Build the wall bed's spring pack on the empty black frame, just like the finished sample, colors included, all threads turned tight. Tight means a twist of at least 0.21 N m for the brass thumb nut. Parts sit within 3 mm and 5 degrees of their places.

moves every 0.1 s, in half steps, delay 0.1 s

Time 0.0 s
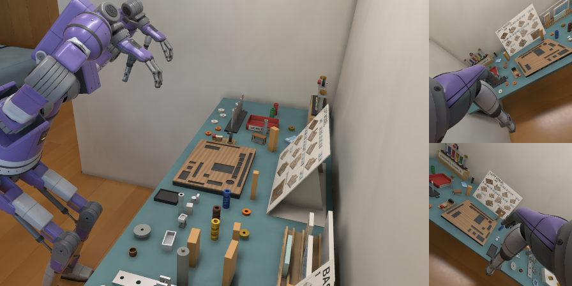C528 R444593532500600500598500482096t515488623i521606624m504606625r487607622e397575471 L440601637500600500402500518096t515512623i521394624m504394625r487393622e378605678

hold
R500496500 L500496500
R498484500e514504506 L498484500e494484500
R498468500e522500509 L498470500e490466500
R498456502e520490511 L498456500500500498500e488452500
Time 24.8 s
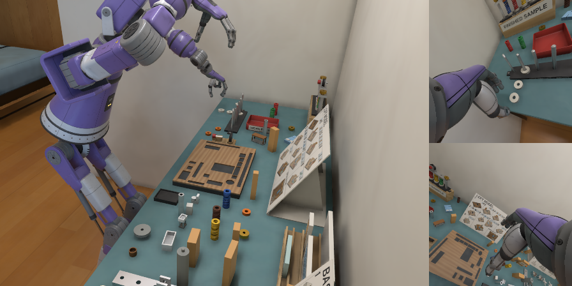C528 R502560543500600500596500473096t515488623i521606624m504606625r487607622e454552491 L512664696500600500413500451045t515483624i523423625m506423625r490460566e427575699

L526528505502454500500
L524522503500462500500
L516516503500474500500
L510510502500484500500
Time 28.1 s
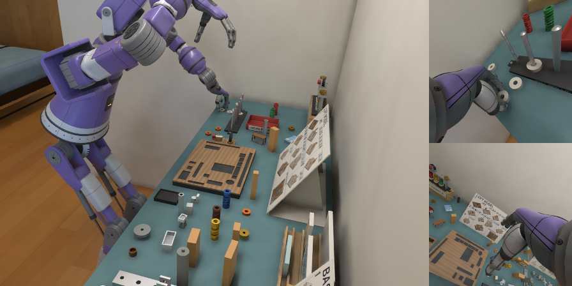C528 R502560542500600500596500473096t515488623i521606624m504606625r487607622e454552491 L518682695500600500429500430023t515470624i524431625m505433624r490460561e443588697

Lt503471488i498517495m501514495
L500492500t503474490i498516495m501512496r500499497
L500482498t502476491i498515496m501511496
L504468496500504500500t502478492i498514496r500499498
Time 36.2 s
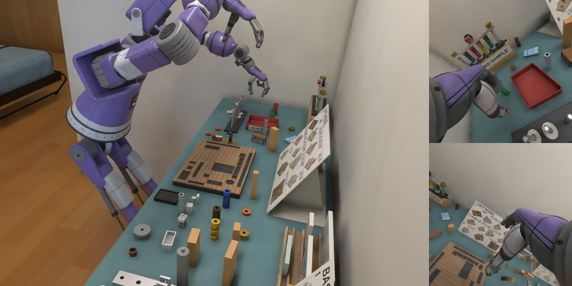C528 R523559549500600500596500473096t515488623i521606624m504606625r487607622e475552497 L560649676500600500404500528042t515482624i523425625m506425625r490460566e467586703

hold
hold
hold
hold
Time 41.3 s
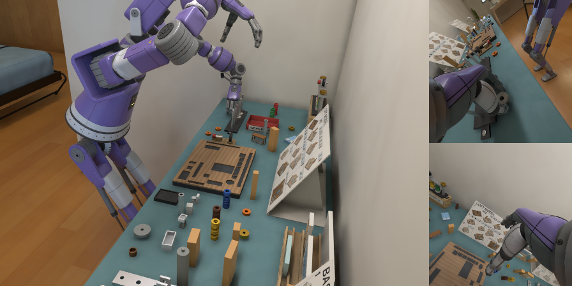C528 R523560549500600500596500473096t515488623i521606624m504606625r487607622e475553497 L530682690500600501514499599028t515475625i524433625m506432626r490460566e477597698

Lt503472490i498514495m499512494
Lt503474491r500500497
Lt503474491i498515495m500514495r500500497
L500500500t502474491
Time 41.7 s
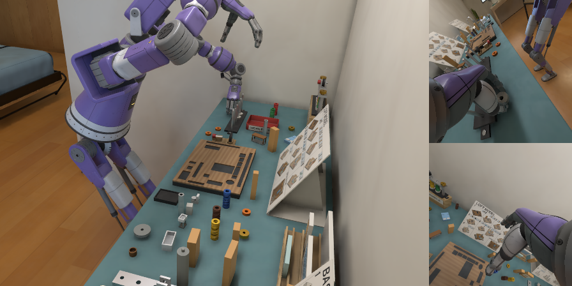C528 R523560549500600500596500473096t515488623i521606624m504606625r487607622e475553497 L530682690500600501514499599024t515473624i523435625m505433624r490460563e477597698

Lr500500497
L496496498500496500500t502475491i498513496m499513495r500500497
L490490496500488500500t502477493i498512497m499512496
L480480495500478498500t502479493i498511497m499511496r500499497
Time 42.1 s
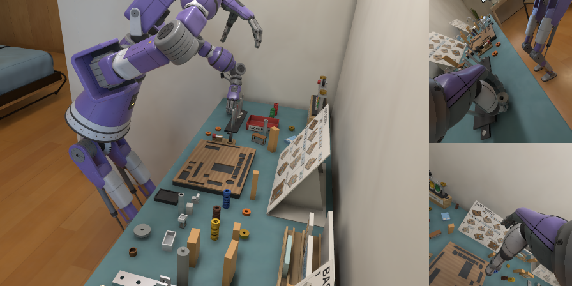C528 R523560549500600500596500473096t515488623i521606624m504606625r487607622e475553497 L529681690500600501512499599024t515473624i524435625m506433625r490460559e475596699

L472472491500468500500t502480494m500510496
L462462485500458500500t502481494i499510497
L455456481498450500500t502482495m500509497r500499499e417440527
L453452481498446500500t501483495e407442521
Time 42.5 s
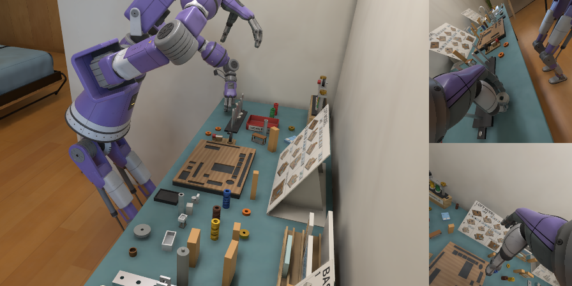C528 R523560549500600500596500473096t515488623i521606624m504606625r487607622e475553497 L523675688500600502487498599024t515473624i524435625m506433625r490459557e461584704

L459452479498444498500i498509497r500499499
L473454475498446498500r500499499
L491452468498444500500t502482495
L517452461500446502500t502480494i498510497m499510496
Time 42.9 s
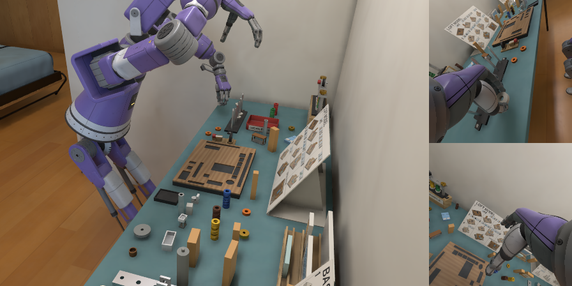C528 R523560549500600500596500473096t515488623i521606624m504606625r487607622e475553497 L516665683500600501449499586025t515473624i524435625m506433625r490457556e446573705

L537452459500446500500t502479493i498511497m499511496
L547458459498452500500t502478493
L549462460498454500500i499512497
L547466463500460498500t502477493
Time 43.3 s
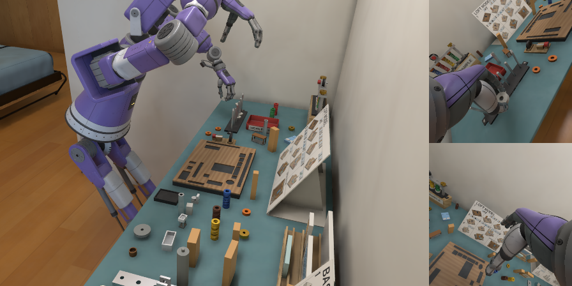C528 R523560549500600500596500473096t515488623i521606624m504606625r487607622e475552497 L523656674499600501421499562024t515473624i523435625m506433625r490457555e449562702

L541472467500466498500
L537478471498468500500t502478493
L535484471498470500500t502479494i498511497
L531492471498474500500t502481495i498510497m500510497
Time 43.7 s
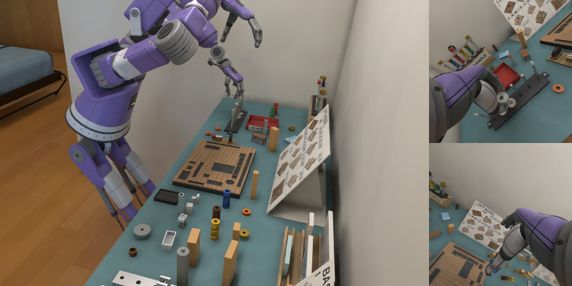C528 R523560549500600500596500473096t515488623i521606624m504606625r487607622e475552497 L532650668500600501408499540024t515473624i524435625m506433625r490457555e465545691

L527500473500478500500t502482495m500509497
L518508485500486498500i498509497
L508512496500492498500t501483495m500508497
Lt501484495i499508497
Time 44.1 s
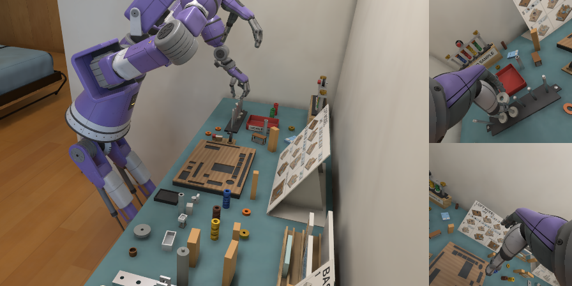C528 R523560548500600500596500473096t515488623i521606624m504606625r487607622e475552497 L537650663500600500404500528025t515473624i524435625m506433625r490457555e479539679

Lt501484496
L500500500t501483495i499509497
Lt502479493i498511497m500510496
Lt502477493
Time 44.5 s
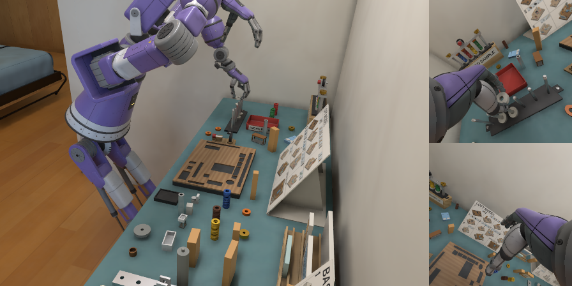C528 R523560549500600500596500473096t515488623i521606624m504606625r487607622e475552497 L537651663500600500404500527025t515474624i524435625m506433625r490457555e479539678

Lt502476493i498512497m500512496
Lt502476492i498513496
hold
Lt502479493i498512496m500511496
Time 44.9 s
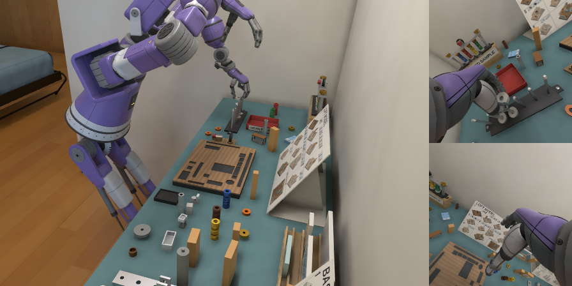C528 R523560549500600500596500473096t515488623i521606624m504606625r487607622e475553497 L537651663500600500404500527024t515473624i524435625m506433625r490457555e479539678

Lt502481494i499510497m500510496
L500500498t501483495m500509497
L498504494i499509498m500508497
L496508488
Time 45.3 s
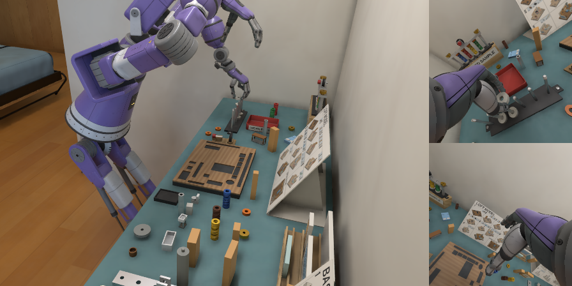C528 R523560549500600500596500473096t515488623i521606624m504606625r487607622e475552497 L537651663500600500404500527024t515474624i524435625m507433625r490457555e480538678

L493512480t501483496
L493516474t501484496i498509497
L495520480
L498524488t502485496i498508497
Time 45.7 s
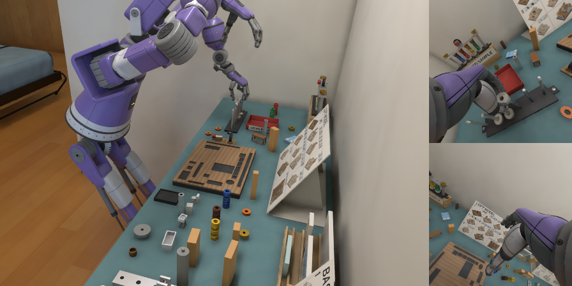C528 R523560548500600500596500473096t515488623i521606624m504606625r487607622e475552497 L536654659500600500404500527025t515474624i524436625m507433625r490457555e485539673

L498532494m499507498
L498540498t502484496
L500552500t502482495i499509498m499508497
L500564500t502480494i499510497m500509496
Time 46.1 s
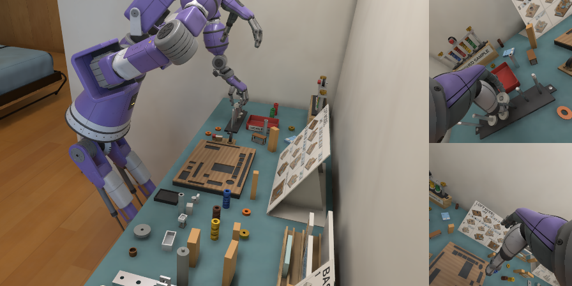C528 R523560549500600500596500473096t515488623i521606624m504606625r487607622e475552497 L536661658500600500404500527025t515474624i523435625m506433626r490457555e492545672

L500570500
L500564502m500509497
L500552502
L500540500
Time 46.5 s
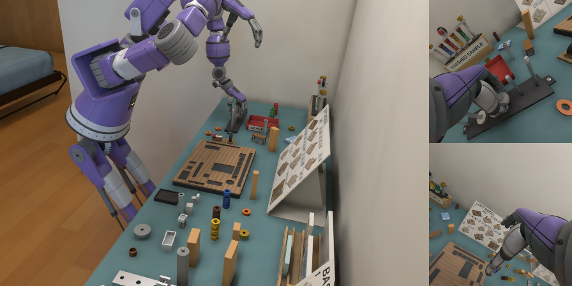C528 R523560549500600500596500473096t515488623i521606624m504606625r487607622e475552497 L536675658500600500404500527024t515474624i524436625m506433625r490457555e499556674

L500526500500500500500
L500514500
hold
hold
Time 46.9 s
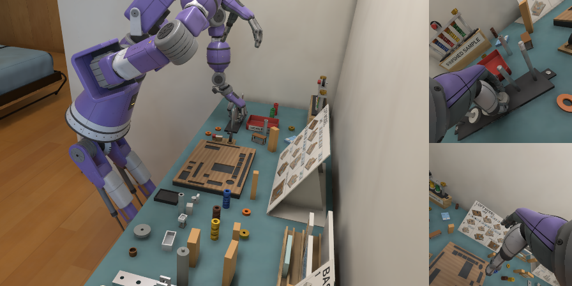C528 R523560549500600500596500473096t515488623i521606624m504606625r487607622e475552497 L536679658500600500404500527024t515474624i524436625m506433625r490457555e500560674

hold
L498502500500502500500t501486497i499507498m500506498
L498502500500504500500t500496499i500502499m500502499
Lt500501500i500499500m500499500
Lt500501500i500499500m500499500
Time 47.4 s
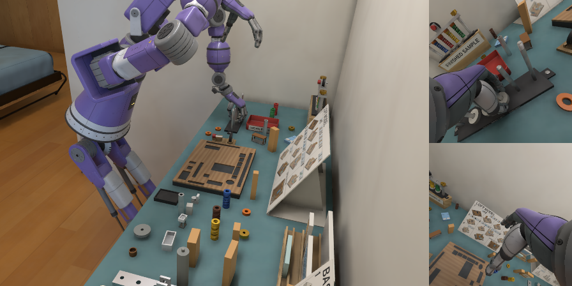C528 R523560549500600500596500473096t515488623i521606624m504606625r487607622e475553497 L536679658500600500404500529027t515475624i524434625m506432625r490457555e500560674

L500502500500498500500t500502500i500498500m500498500
L500500500t500503500i500498500m500498500
L498492500t500507500i500493500m500493500r500501502
L498480502500498500500t500509500i499492500m500492500r500501505
L500460500t500505500m500495500r500501506
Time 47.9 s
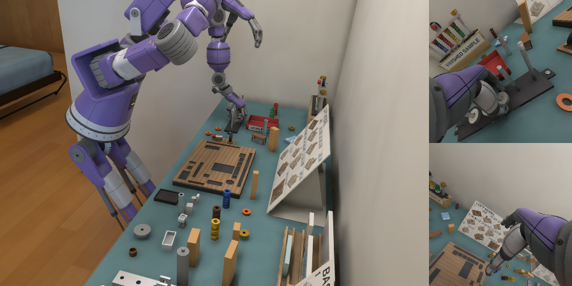C528 R523560549500600500596500473096t515488623i521606624m504606625r487607622e475553497 L535679658500600500404500528036t515479624i524429625m506428625r490458556e499558674

L502442498r500501505
L502424498t500499500r500501505
L500414502r500501504
L500414514r500501503
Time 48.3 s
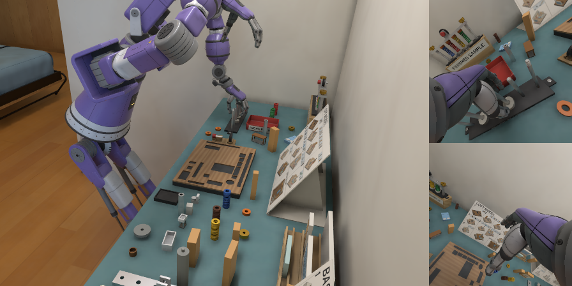C528 R523560549500600500596500473096t515488623i521606624m504606625r487607622e475552497 L536665658500600500404500527043t515483624i523425625m506424625r490459563e492545673

L503426528500496502500t500501500i500499500m500499500
L508446554500494502500r500500501
L513462580500490500500i500499500
L513480604500488500500
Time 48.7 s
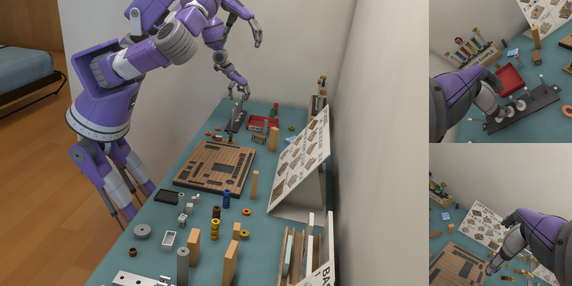C528 R523560548500600500596500473096t515488623i521606624m504606625r487607622e475553497 L537651666500600500403500524045t515483624i523424625m506423625r490460566e476539681

L516490622500486500500
L516498630500484500500e411588589
L516498626500486500500e434584562
L518498627502486500500e459574541
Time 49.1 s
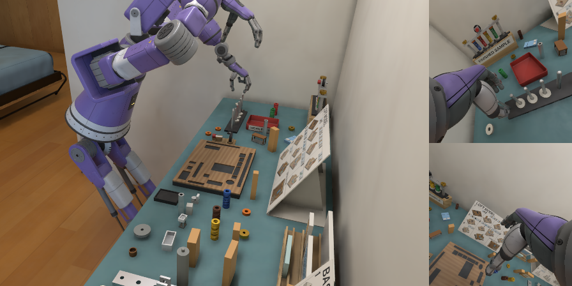C528 R523560549500600500596500473096t515488623i521606624m504606625r487607622e475553497 L539649691500600500401500513045t515483624i523424625m506423625r490460566e458556699

L518500625502486500500e479566529
L516512612502486500500e499556518
L513526590500488500500
L508546564502492500500
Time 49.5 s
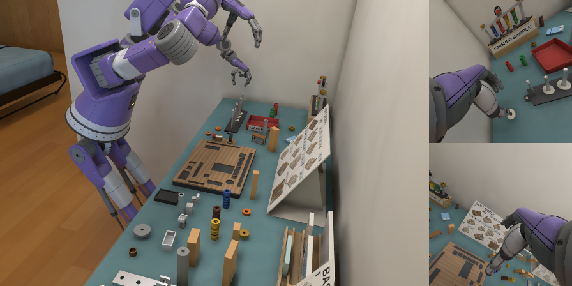C528 R523560549500600500596500473096t515488623i521606624m504606625r487607622e475553497 L543651715500600500400500504045t515483624i523424625m506423625r490460566e456569703

L505560540
L501566518502498500500
L500564506
L500546502
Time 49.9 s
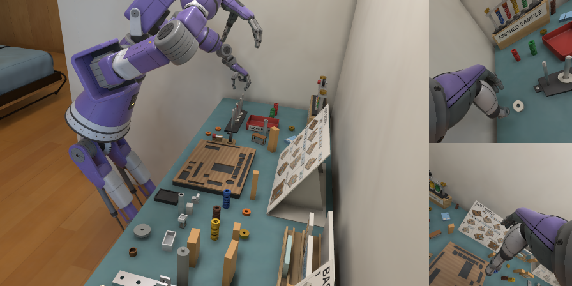C528 R523560549500600500596500473096t515488623i521606624m504606625r487607622e475553497 L543663723499600500400499501045t515483624i523424625m506423625r490460566e460578704

L500530500
L500514500
hold
hold
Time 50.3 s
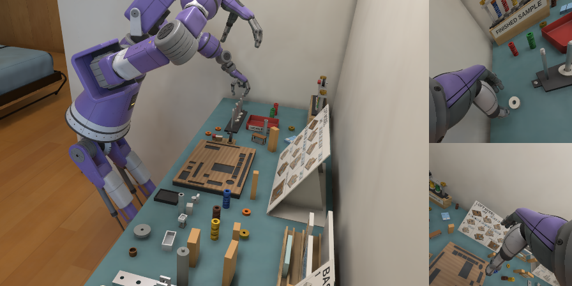C528 R523560549500600500596500473096t515488623i521606624m504606625r487607622e475553497 L543669723499600500400499501045t515483624i523424625m506423625r490460566e461581704

hold
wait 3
L500508498
L498520494
L500534490
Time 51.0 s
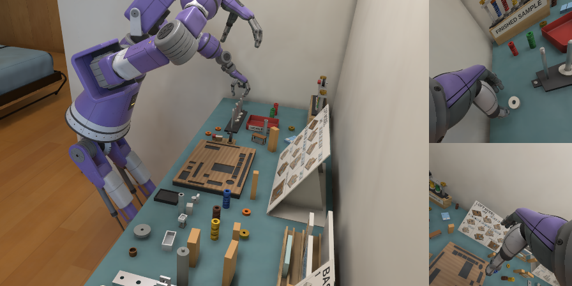C528 R523560549500600500596500473096t515488623i521606624m504606625r487607622e475553497 L543670722499600500400499501045t515483624i523424625m506423625r490460566e462581704

L500546488
L500548490
L500542494
L500528500
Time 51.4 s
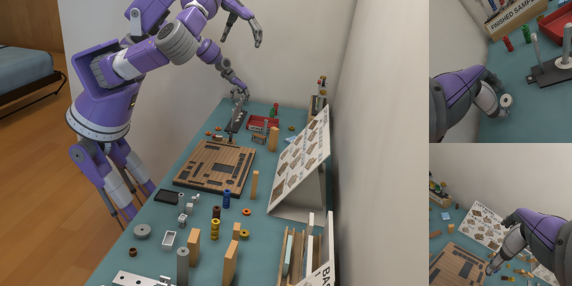C528 R523560549500600500596500473096t515488623i521606624m504606625r487607622e475553497 L543679720500600500400500501045t515483624i523424625m506423625r490460566e464586703

L500518500
L500508500
hold
hold
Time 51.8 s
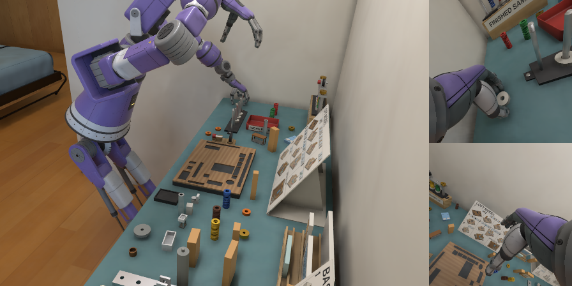C528 R523560549500600500596500473096t515488623i521606624m504606625r487607622e475553497 L543682720500600500400500501045t515483624i523424625m506423625r490460566e465588703

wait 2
L500500500500502500500t500494500i500505500m500506500
Lt500489500i500511500m500511500
Lt501495500i500502500m500502500
L500500500500498500500t502482496i499508498m500508497r500500498
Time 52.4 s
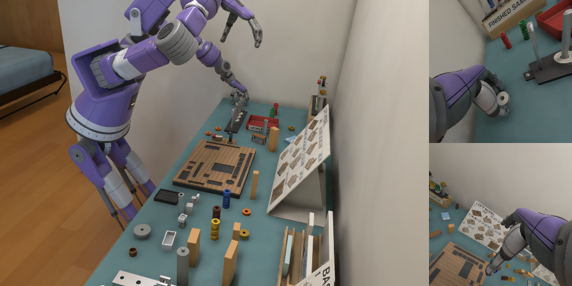C528 R523560549500600500596500473096t515488623i521606624m504606625r487607622e475553497 L543682720500600500400500502031t515476624i524430625m506430625r490460566e465588703

Lt503468489i498515496m500514494r500500497
Lt504460482i498522494m499521492
Lt504463483i498521493r500500497
Lt504463482i498521493m499520492r500500497
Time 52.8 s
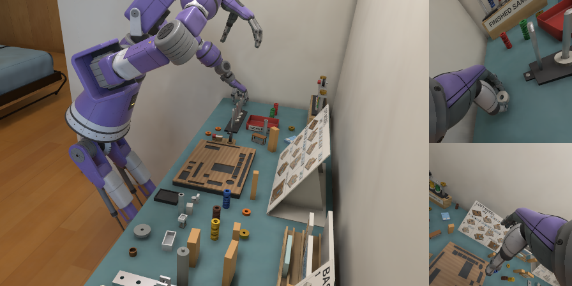C528 R523560549500600500596500473096t515488623i521606624m504606625r487607622e475553497 L543682720500600500400500501024t516470623i524433625m505431625r490460563e465588703

Lt504464483m501521491
Lt503466485i497518494m501519492r500500497
L498500500t502472489i497515496m501517494
L492494492500502500500t501475490i497513496m500514495r500499497
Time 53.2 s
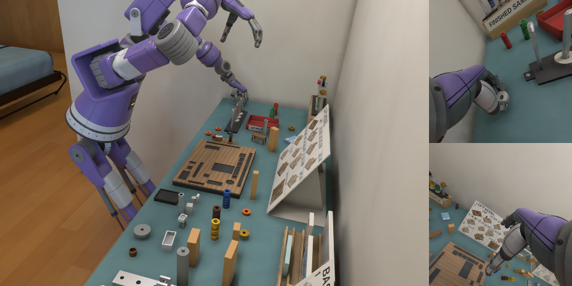C528 R523560549500600500596500473096t515488623i521606624m504606625r487607622e475553497 L543682720500600500400500501023t516471624i525433625m506432625r490459560e465587703

L481486481500506500500t501477492i497512497
L465474461500512500500t501480493i497511497m500512496r500499498
L448464444500516500500t501481494i498510497r500499498
L432454428500522500500t500482494i498509497m500511496
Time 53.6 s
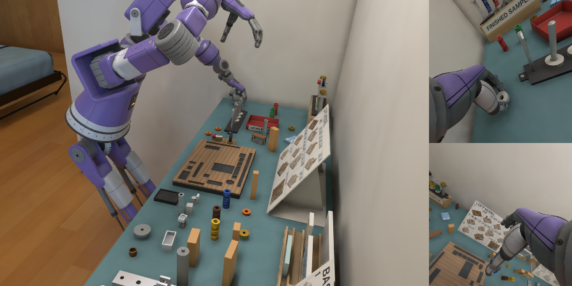C528 R523560549500600500596500473096t515488623i521606624m504606625r487607622e475553497 L538678714500600501400500507024t516471624i524433625m506431625r490458557e459579705

L425448416498524500500r500499499
L431444410498526500500t501480493i498510497
L447444404498526502500t502476492i498512497m500513495
L475446399498526502500t502472489i498514496m500515494
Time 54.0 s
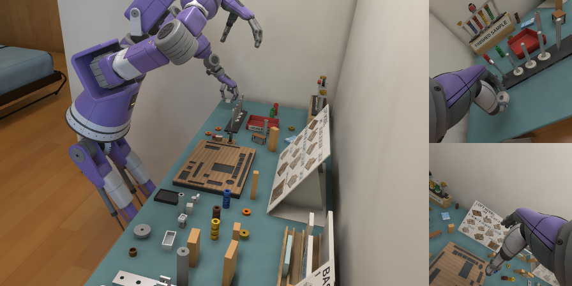C528 R523560549500600500596500473096t515488623i521606624m504606625r487607622e475553497 L524667697501600501403500524024t516471624i524433625m506431625r490457556e449564703

L501446394498526500500t502470488i498515495m500516493
L525446389498524500500t502471489m500516494
L541450389498524502500
L545458391498522502500t502472489i497513496m499515494
